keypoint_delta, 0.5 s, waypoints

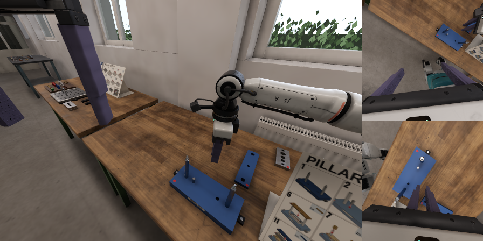R 121 363 321, 0 100 0, 24 0 97, 19. L -183 99 165, 0 100 0, 100 0 2, 128. Base. Camera 528, 0 55 84, 100 0 0

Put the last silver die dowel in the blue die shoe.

R642511528488500505511500495 L500500500501500500501500500 B500500500
